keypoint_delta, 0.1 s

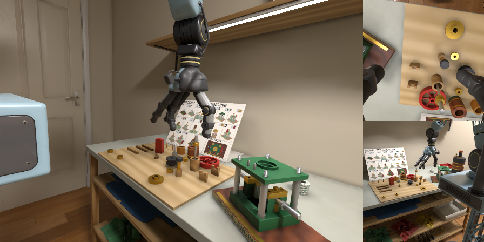R 23 97 538, 1 100 -2, -75 2 66, 107, tips 0 -70 176, 30 124 157, 0 60 178, -30 124 158. Camera 1096, 1 15 99, 100 -5 0

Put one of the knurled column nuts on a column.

R448510539489501517506499484t500508500i500499500m500489500r500502499
